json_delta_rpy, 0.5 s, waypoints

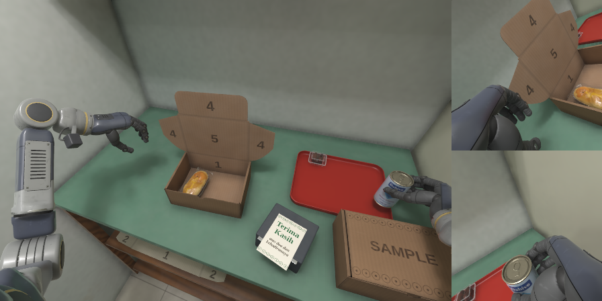R 644 -279 940, 58 61 -54, 73 -68 1, 45, tips 15 16 124, 21 76 125, 3 76 126, -12 71 121, -27 71 109. L 506 437 1001, 22 -11 -97, -86 44 -25, 36, tips 15 -21 124, 21 -72 126, 4 -72 126, -13 -73 121, -27 -75 109. Base. Camera 180 -17 1411, 65 31 -69, 38 -92 -6

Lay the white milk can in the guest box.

{"right": {"position": {"x": -39.2, "y": 92.0, "z": 30.2}, "rotation": {"roll": -18.2, "pitch": 2.2, "yaw": 7.2}, "grip": 0.32, "thumb": {"thumb_x": 1.5, "thumb_y": 22.0, "thumb_z": -4.1}, "index": {"index_x": -0.3, "index_y": -12.7, "index_z": -2.3}, "middle": {"middle_x": 0.3, "middle_y": -7.1, "middle_z": -1.6}, "ring": {"ring_x": 0.2, "ring_y": -1.9, "ring_z": -0.5}, "little": {"little_x": 0.0, "little_y": -0.2, "little_z": 0.0}}, "left": {"position": {"x": -0.1, "y": 0.4, "z": -0.1}, "grip": 0.38, "thumb": {"thumb_x": -0.1, "thumb_y": -0.1, "thumb_z": 0.0}, "index": {"index_x": 0.0, "index_y": -0.2, "index_z": 0.0}, "middle": {"middle_x": 0.0, "middle_y": -0.1, "middle_z": 0.0}, "ring": {"ring_x": 0.0, "ring_y": 0.8, "ring_z": -0.1}, "little": {"little_x": -0.1, "little_y": 0.7, "little_z": -0.1}}}
